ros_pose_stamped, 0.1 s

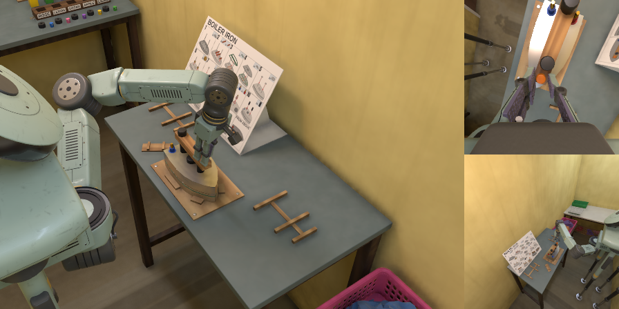R 602 119 157, -7 23 -97, 95 32 0, 23. Base. Camera 122 -726 1023, 41 62 -67, 83 -55 0
pose: {position: {x: 0.6017, y: 0.1195, z: 0.1572}, orientation: {x: -0.580, y: -0.805, z: -0.073, w: 0.099}}
gripper: {position: 0.0230}
base: {forward: 0.0000, left: 0.0000, turn_left: 0.000}

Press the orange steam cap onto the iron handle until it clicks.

pose: {position: {x: 0.6003, y: 0.1212, z: 0.1559}, orientation: {x: -0.584, y: -0.810, z: -0.035, w: 0.045}}
base: {forward: -0.0001, left: -0.0001, turn_left: 0.000}
